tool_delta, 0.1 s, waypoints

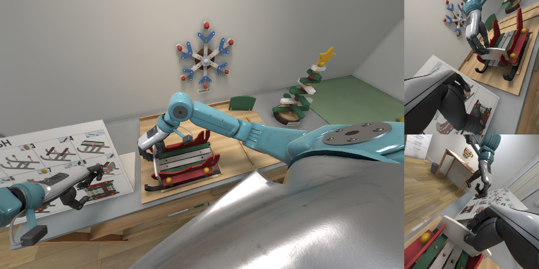R -173 438 241, -9 99 -8, -95 -11 -30, 1, tips 16 40 122, 23 56 125, 6 56 125. L -328 427 122, 1 100 0, -18 0 -98, 27, tips 16 -18 107, 16 -76 108, 6 -43 74. Base. Head -35 52. Camera 593, 0 79 62, 100 0 0

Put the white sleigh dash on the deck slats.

R499499511500500500499t501513495i499493497m499493496 L500500499500500500501t500500501i499500500m500500500 B500500500 E501500
